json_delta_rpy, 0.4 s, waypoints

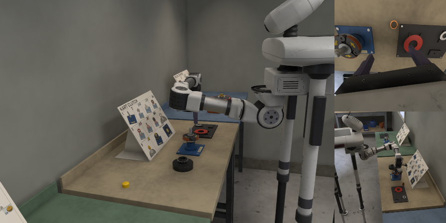R 552 -351 128, 0 0 -100, 9 -100 0, 96. Base. Camera 468 1145 584, 15 -95 -26, -99 -15 -4

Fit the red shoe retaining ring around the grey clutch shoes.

{"arm": {"position": {"x": -23.0, "y": -90.1, "z": -54.1}, "rotation": {"roll": -0.4, "pitch": 0.1, "yaw": -14.5}}, "base": {"forward": 0.2, "left": 0.1, "turn_left": 0.0}}
